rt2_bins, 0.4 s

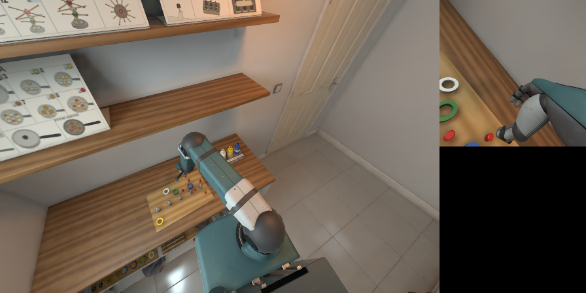R 617 225 124, 0 0 -100, 93 36 0, 56, tips 15 11 124, 22 83 126, 4 82 126. Base. Camera 13 148 1059, 61 -21 -76, -33 -94 0

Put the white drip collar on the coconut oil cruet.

0 106 196 106 128 128 157 105 128 128 128 128 128 128 128 128 128 128 128 128
